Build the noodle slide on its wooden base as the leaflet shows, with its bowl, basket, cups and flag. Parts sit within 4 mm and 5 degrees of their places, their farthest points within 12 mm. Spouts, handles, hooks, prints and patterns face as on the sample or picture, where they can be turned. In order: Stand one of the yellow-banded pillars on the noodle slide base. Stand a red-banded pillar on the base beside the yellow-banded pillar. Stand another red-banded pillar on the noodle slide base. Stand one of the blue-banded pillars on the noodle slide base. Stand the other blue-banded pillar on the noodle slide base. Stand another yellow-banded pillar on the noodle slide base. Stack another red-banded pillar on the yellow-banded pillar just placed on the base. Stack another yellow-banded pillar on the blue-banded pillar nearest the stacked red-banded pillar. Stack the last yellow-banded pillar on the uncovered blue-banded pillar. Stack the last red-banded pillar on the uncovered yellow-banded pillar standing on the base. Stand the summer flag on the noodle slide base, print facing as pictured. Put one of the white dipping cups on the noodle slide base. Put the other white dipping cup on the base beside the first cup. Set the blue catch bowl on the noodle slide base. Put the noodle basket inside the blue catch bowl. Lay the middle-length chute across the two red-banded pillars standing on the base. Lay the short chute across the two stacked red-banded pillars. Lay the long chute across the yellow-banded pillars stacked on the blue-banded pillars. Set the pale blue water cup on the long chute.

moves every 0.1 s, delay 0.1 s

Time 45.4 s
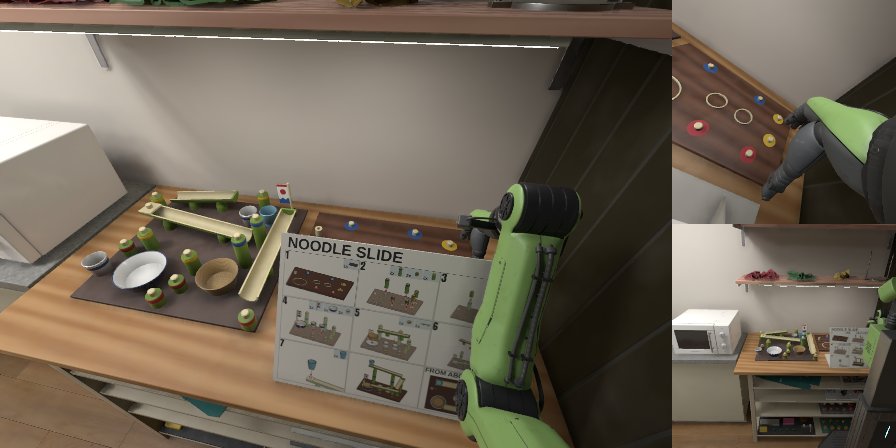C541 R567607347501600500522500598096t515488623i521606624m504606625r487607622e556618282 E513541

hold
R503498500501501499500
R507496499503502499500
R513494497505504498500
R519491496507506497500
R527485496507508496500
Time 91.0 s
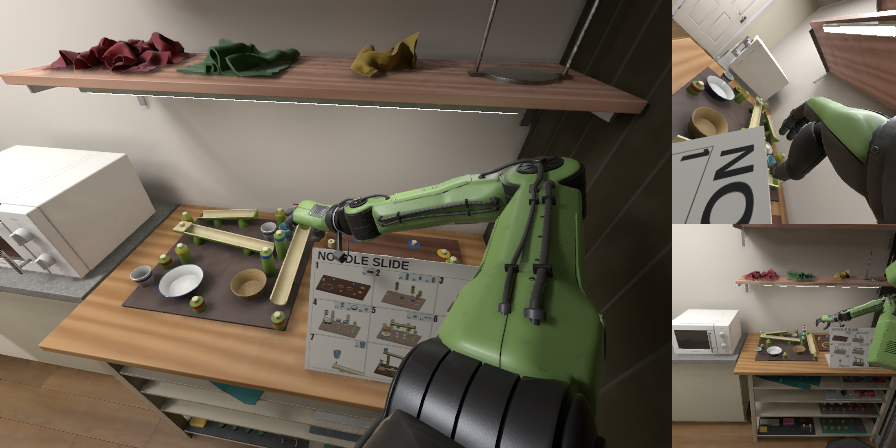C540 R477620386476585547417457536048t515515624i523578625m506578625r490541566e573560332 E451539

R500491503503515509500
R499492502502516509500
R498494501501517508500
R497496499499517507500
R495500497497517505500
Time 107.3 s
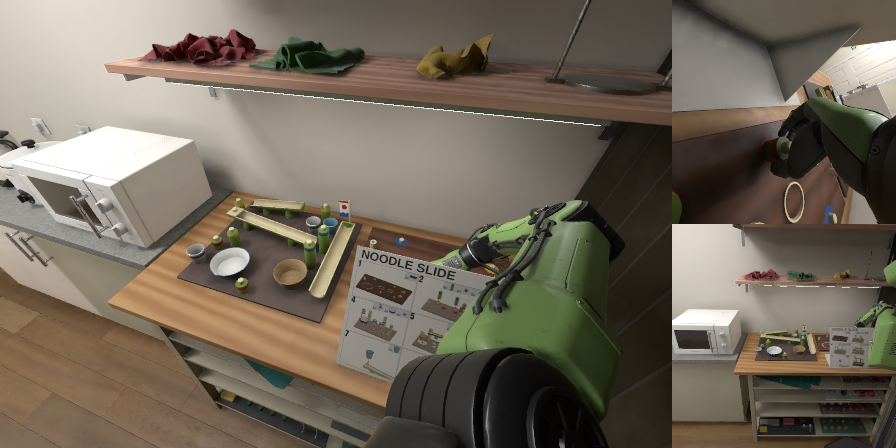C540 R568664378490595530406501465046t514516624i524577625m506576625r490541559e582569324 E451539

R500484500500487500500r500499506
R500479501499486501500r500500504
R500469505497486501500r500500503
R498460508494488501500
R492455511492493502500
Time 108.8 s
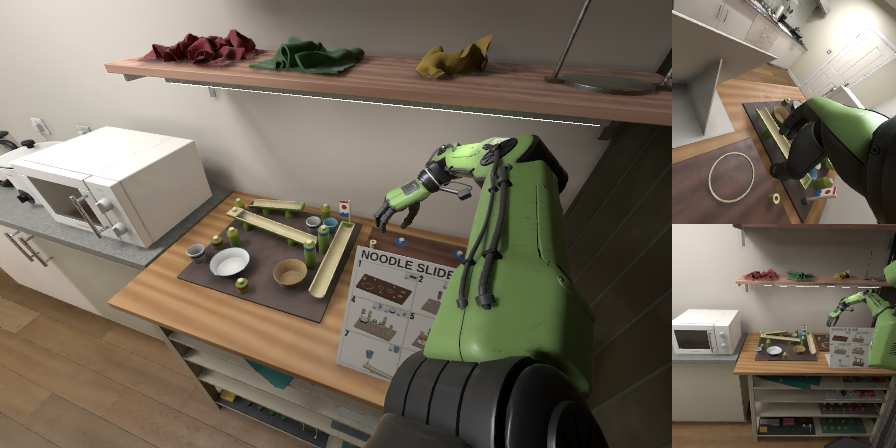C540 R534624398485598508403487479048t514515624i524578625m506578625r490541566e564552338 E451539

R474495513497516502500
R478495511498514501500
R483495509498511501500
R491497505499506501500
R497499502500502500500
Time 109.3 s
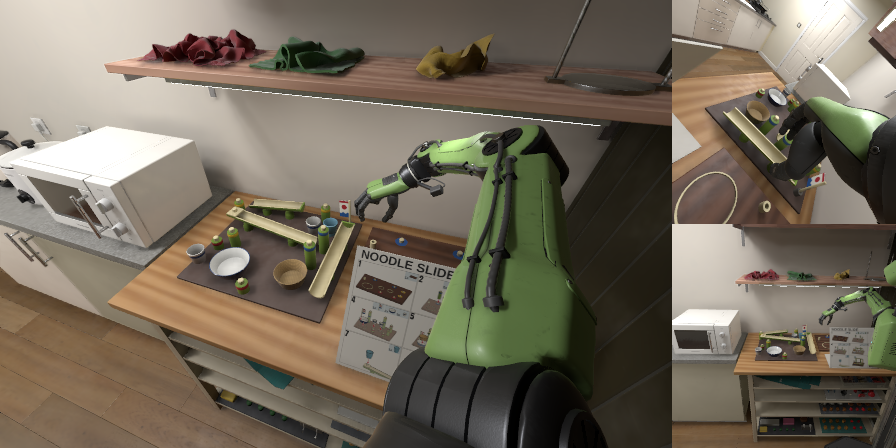C540 R524622404485599507401485503048t514515624i524578625m506578625r490541566e563549338 E451539

hold
hold
hold
R500503499e501504500
R500509500e501510500
R500516500e500517500
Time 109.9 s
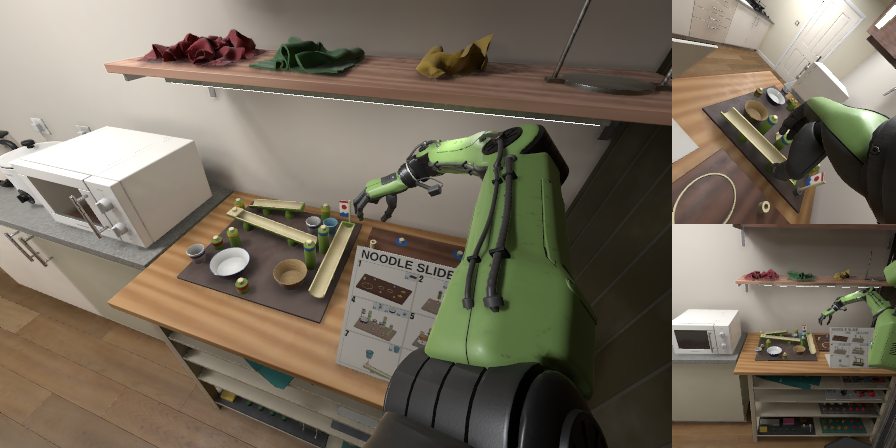C540 R524622404485599507401485503048t514515624i524578625m506578625r490541566e563550338 E451539

R500521501e501521500
R500525500e501523500
R500528500e502524499
R500524500e501523500
R500522501e501522500
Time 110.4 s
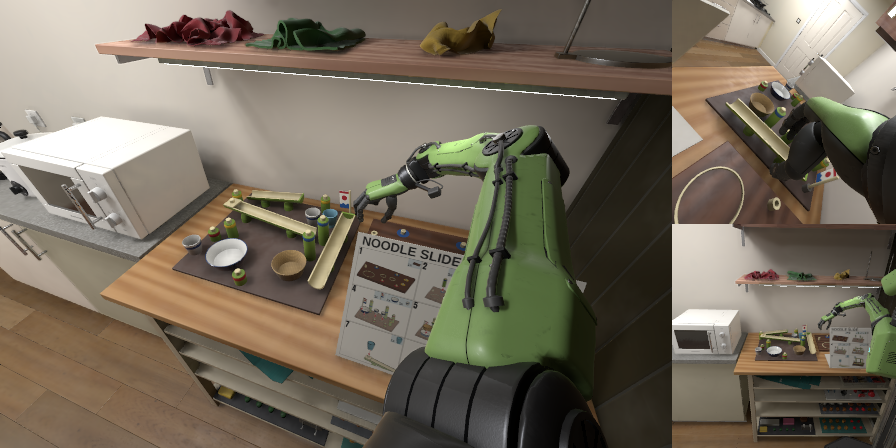C540 R524623403485599508401485503048t514515624i524578625m506578625r490541566e563551338 E451539

R499522501e501522500
R499522500e500522500
R500522501e500522500
R500522501e501522500
R500523501e501522500
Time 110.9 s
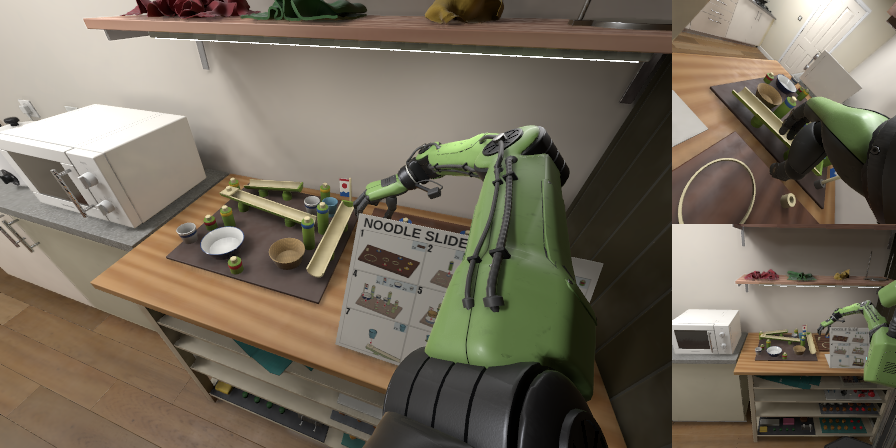C540 R524623403485599508401485503048t514515624i524578625m506578625r490541566e563549338 E451539

R500522501e501522500
R500520500e500521500
R499515500e499520500
R499509501e500512500
R500503500
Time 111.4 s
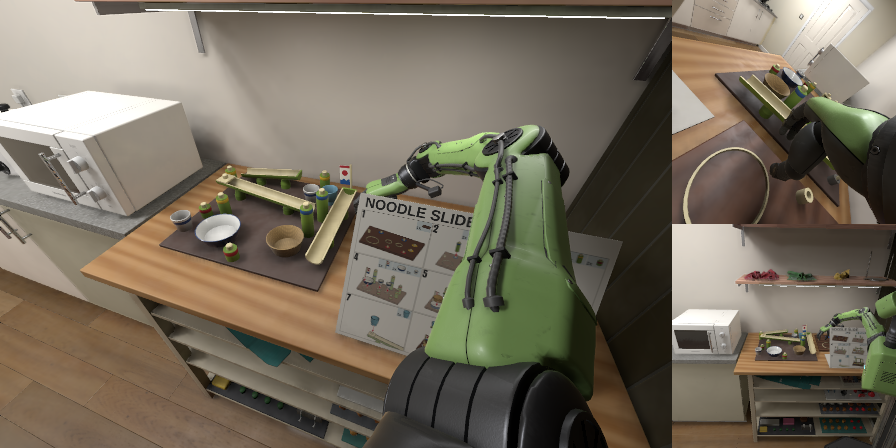C540 R524622404485599507401485503048t514515624i524578625m506578625r490541566e562549338 E451539

hold
hold
hold
hold
R496488505498504501500
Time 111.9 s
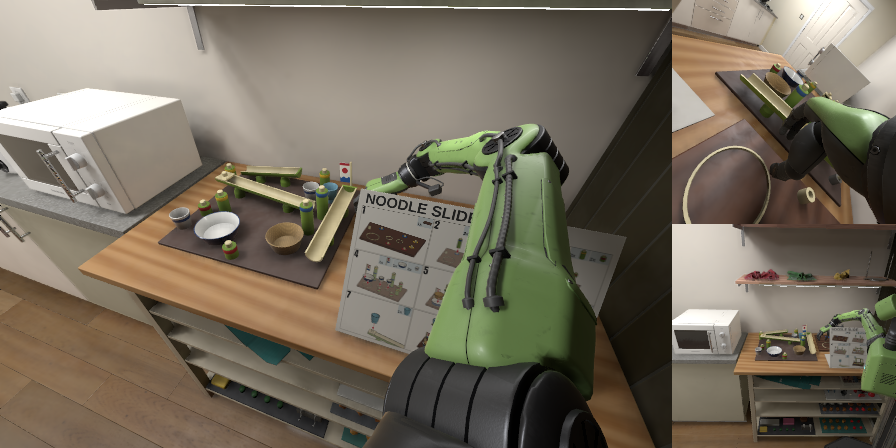C540 R524621404485599507401485503048t514515624i524578625m506578625r490541566e562549338 E451539

R491475511497508501500
R485464514496510501500
R479460516496511502500
R471462517498513501500
R465468518499515499500
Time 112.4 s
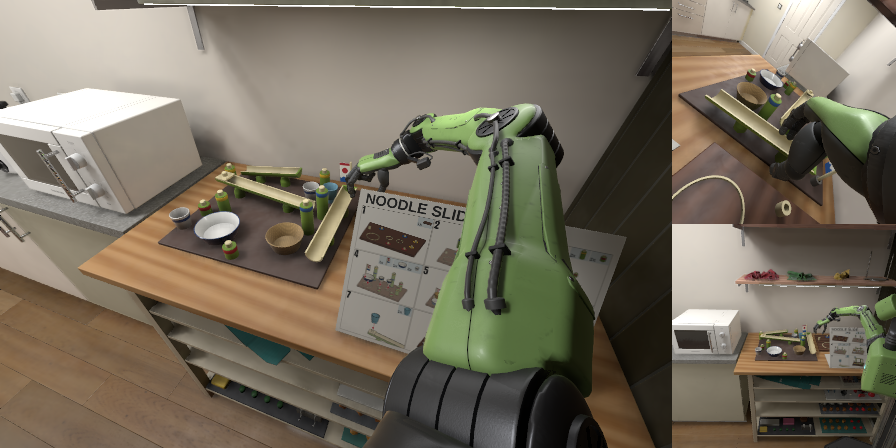C540 R516605410484599504403483520048t514515624i524578625m506578625r490541566e559543339 E451539

R462480517500516498500
R462490516501517497500
R465497515500518499500
R469500513500518501500
R475502511501517501500
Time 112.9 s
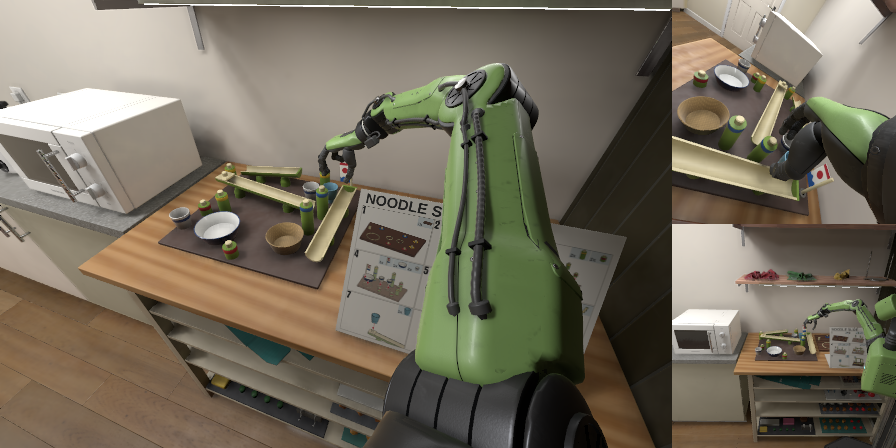C540 R496597419489599508414486550048t514515624i524578625m506578625r490541566e547532340 E451539

R480504509501515502500
R486508506501512502500
R491509504500508501500
R497506502500504500500
R499502500
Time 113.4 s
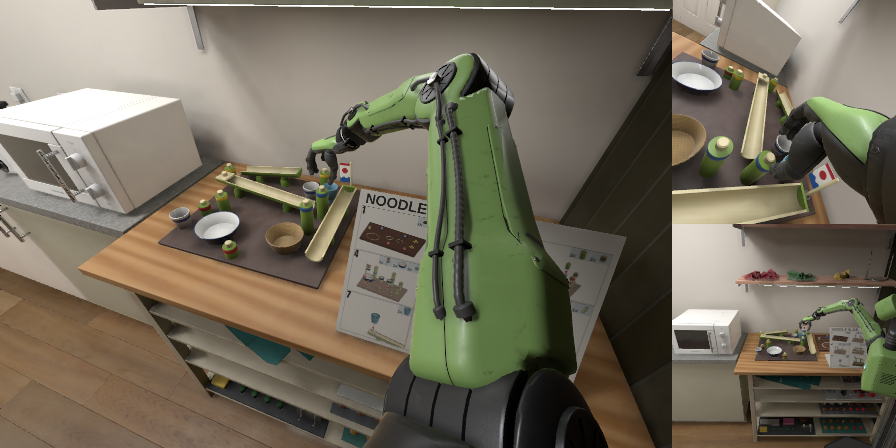C540 R488601423489599511428485568048t514515624i524578625m506578625r490541566e539529341 E451539

hold
hold
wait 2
R500511500500504500500
R500522500500508500500
R500525500500509500500
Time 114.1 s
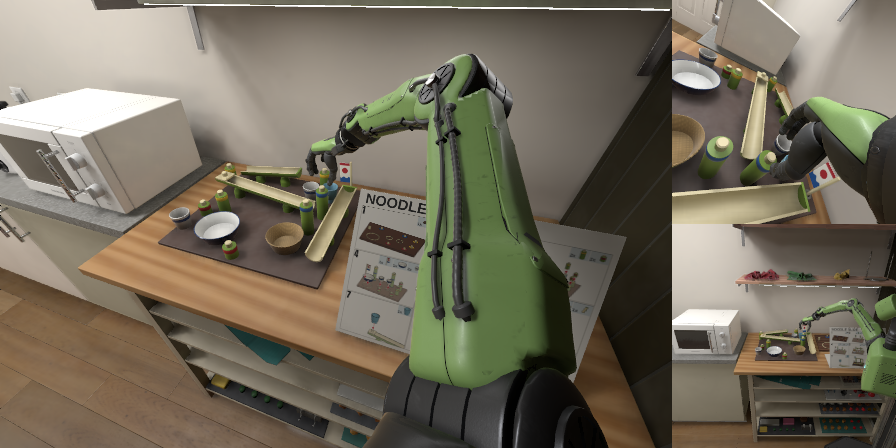C540 R488604423489599511431484571048t514515624i524578625m506578625r490541566e538531342 E451539

R499522500500508500500
R499517499500506500500
R500513499500505500500
R500507500
hold
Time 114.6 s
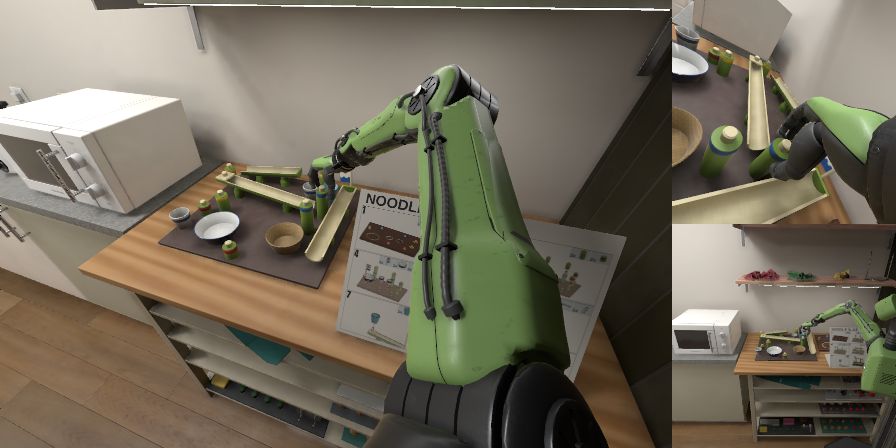C540 R488614423490599512440484578048t514515624i524578625m506578625r490541566e536533343 E451539

hold
hold
Rt501508500i500492500m500492500
Rt501512500i500489500m500489500
Rt500512500i500489500m500489500
Rt500504500i500496500m500497500
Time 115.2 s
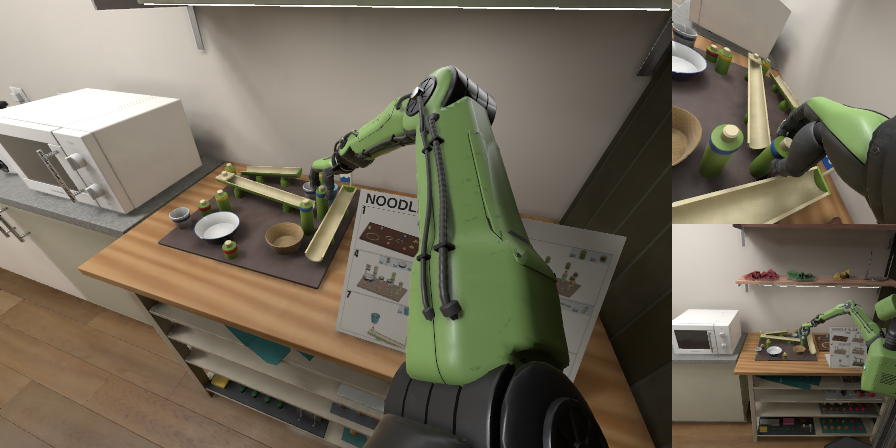C540 R488614423490599512440484579031t515523625i524569625m506569625r490541566e535533343 E451539

Rt500504499i499500500m500499499r500500499
Rt501512497i499497499m500496498r500500497
Rt502519495i499493498m500492497
Rt501517495r500500497
Rt501518495i499490498m500489497r500500497
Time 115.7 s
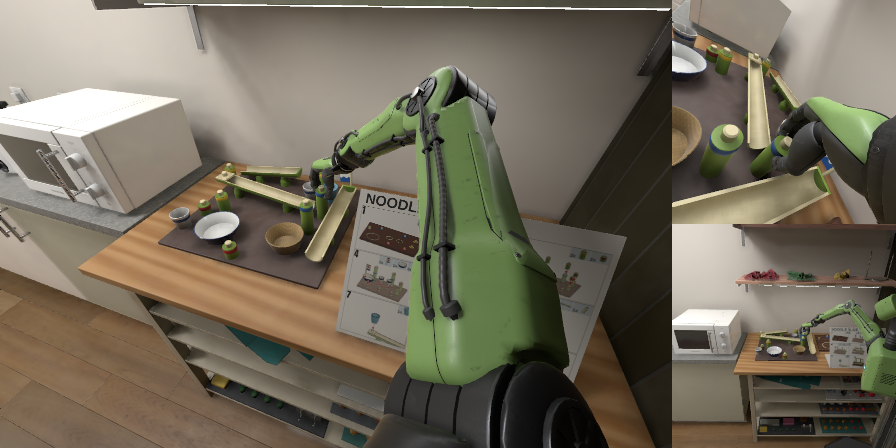C540 R488614423490599512440484579029t516525624i523570625m506569625r490541563e535533343 E451539

hold
Ri499490498r500500497
Rm499490497
Rr500501497
hold
R500496500500499500500
R500489500500497500500t501519495r500501498
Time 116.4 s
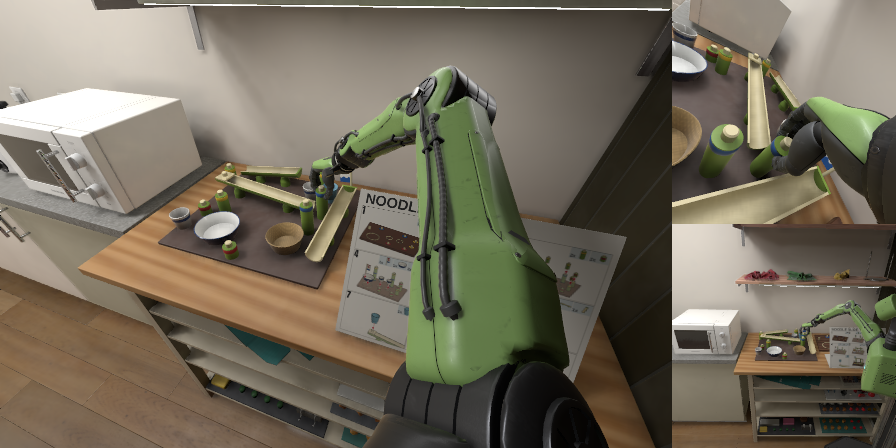C540 R488614423490599512440484579029t515525624i524569625m506569625r490542558e535533343 E451539

R500480501500494501500
R500473501500492500500
R501466503500491500500
R502458504500490500500
R507453505500490499500
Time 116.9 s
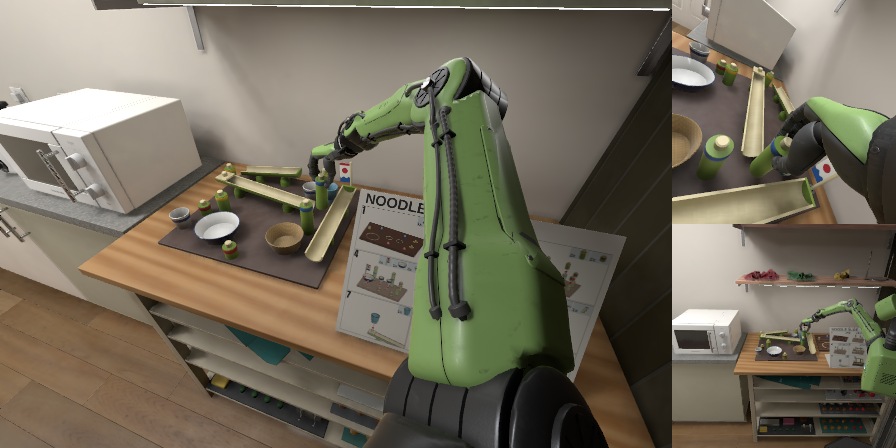C540 R488600424488599511430484570029t515525624i524569625m506569625r490542556e538529341 E451539

R515452506500490499500
R525456507500493500500
R536463508
R544473508500500501500
R548483508500502501500
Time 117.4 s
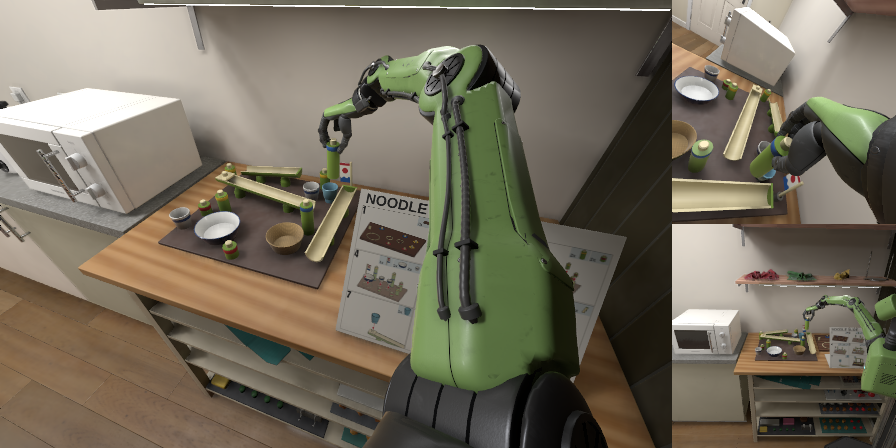C540 R499578428487599510422484560029t515525624i524569625m506569625r490542556e540528341 E451539

R551492508500505501500
R552498507500506500500
R552503506501507500500
R552507506501509500500
R550513505500510499500
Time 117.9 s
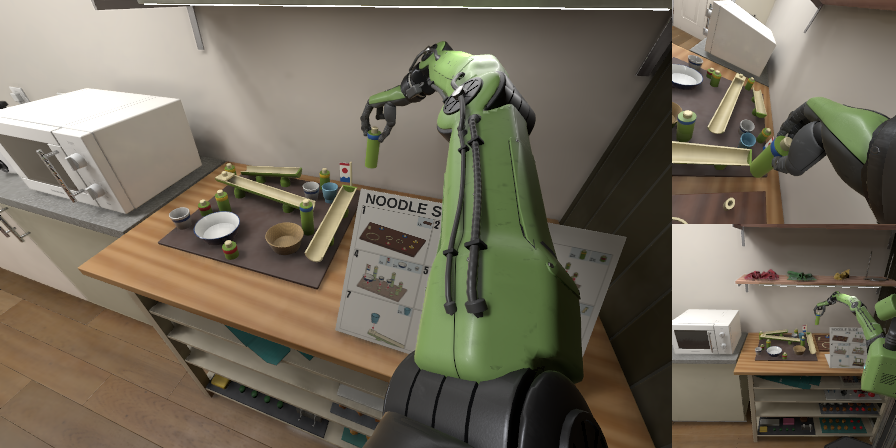C540 R529575433486598512429482568029t515525624i524569625m506569625r490542556e549537341 E451539

R547520503499510498500
R542529502499510499500
R535537501499509499500
R527541500499508499500
R517541500499507499500
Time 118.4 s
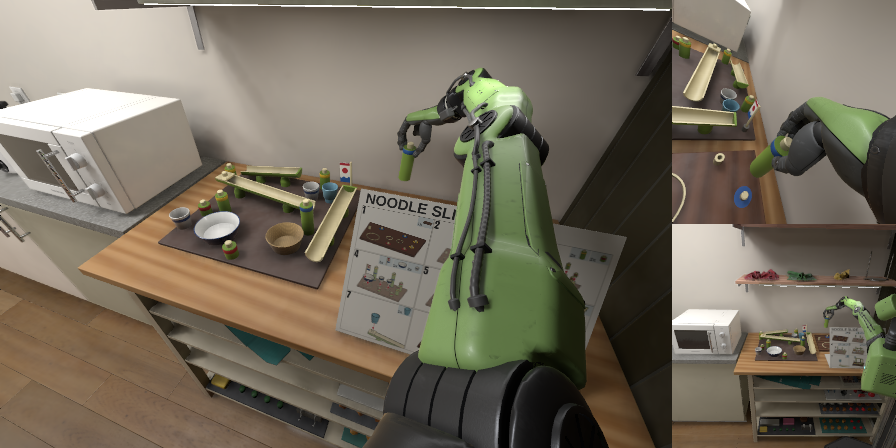C540 R551588434490599513441484579029t515525624i524569625m506569625r490542556e556545340 E451539

R508536499500505500500
R502529499500503500500
R500519499500502500500
hold
hold
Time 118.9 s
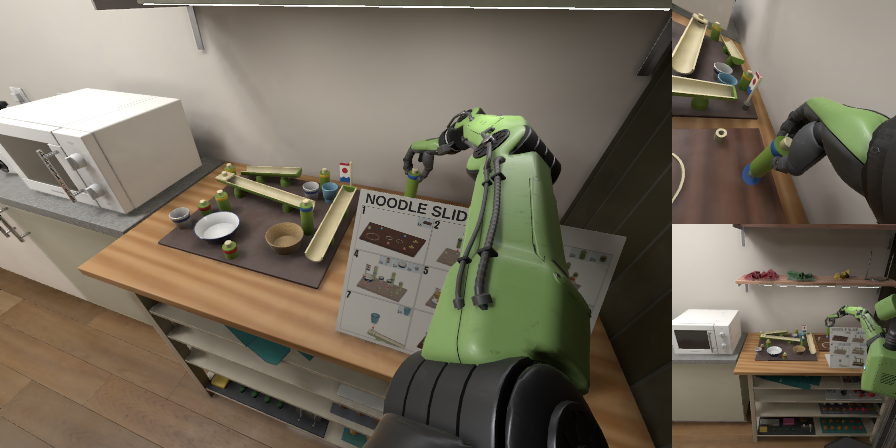C540 R556606434491599513449485584029t515525624i524569625m506569625r490542556e561550339 E451539

R500499500
hold
R500500500
R500502500499501499500
R500504500499502499500
R500505500
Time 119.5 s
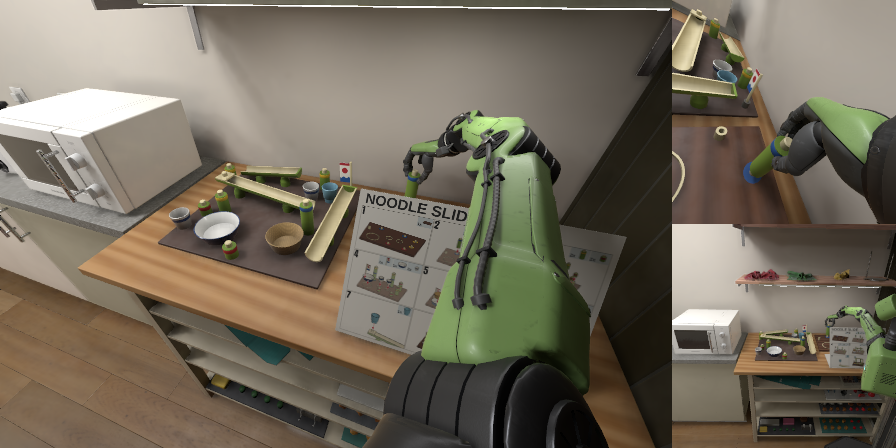C540 R556607434492599512449486585029t515525624i524569625m506569625r490542556e561550339 E451539

R500506500500501500500
R500507500500502500500
R500507500500502500500
R500508499500502500500
R500508499500502500500
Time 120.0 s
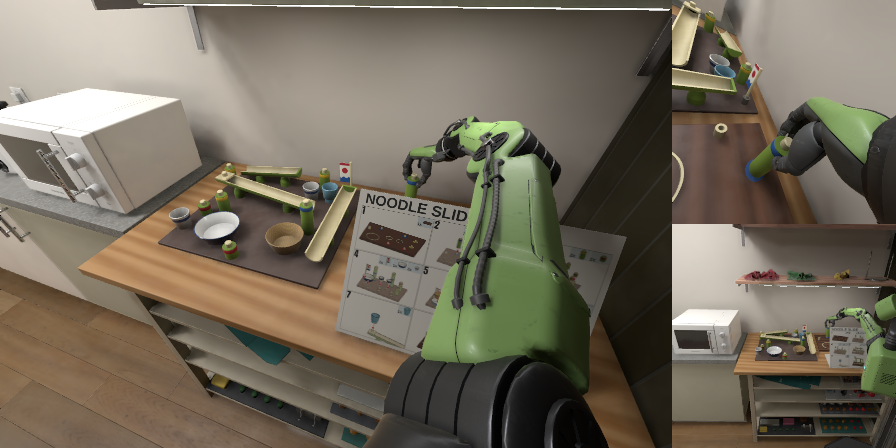C540 R556611434493599512452486587029t515525624i524569625m506569625r490542556e561551339 E451539

R500509500500502500500
R500508500500502500500
R500505500
hold
hold
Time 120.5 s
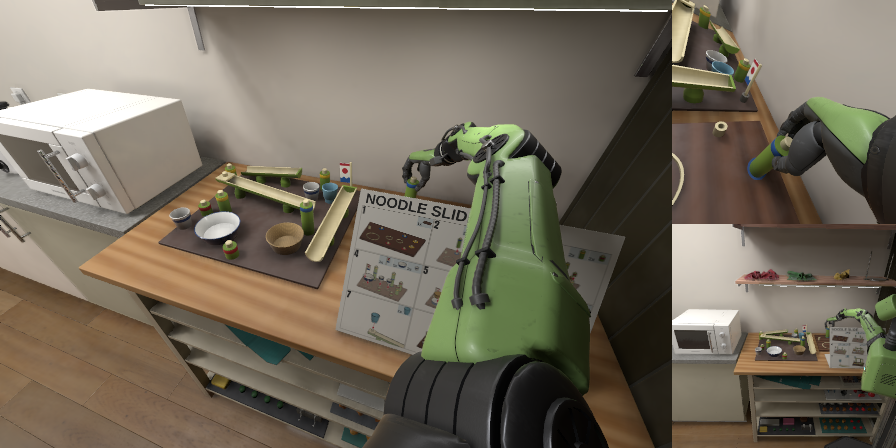C540 R556612434493599513455486588029t515525624i524569625m506568625r490542556e561551339 E451539

R500502500t500509498i499495499m500495499
R500501500500499500500t499500500i500499500m500499500
Rt500499500i500502500m500501500
R500500500t500498500i500503500m500503500
R500495500500498500500t500497500i500504500m500504500
R499488500500497500500t500492500i500508500m500508500r500499502
